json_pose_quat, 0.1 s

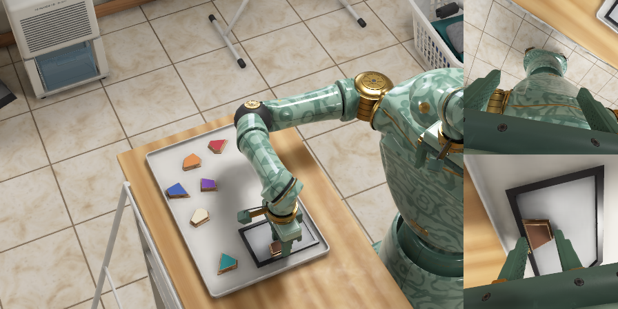R 553 -118 28, 0 0 -100, -29 -96 0, 39. L 330 115 300, 0 0 -100, 0 -100 0, 110. Camera 1222 577 1530, -39 -50 -77, -76 65 -4
{"right": {"position": [0.553, -0.118, 0.028], "rotation": [0.001, -0.989, 0.147, 0.002], "gripper": 0.039}, "left": {"position": [0.330, 0.115, 0.300], "rotation": [0.000, 1.000, 0.000, -0.001], "gripper": 0.110}}

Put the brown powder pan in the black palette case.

{"right": {"position": [0.553, -0.117, 0.032], "rotation": [0.002, -0.989, 0.146, 0.002], "gripper": 0.044}, "left": {"position": [0.329, 0.115, 0.300]}}
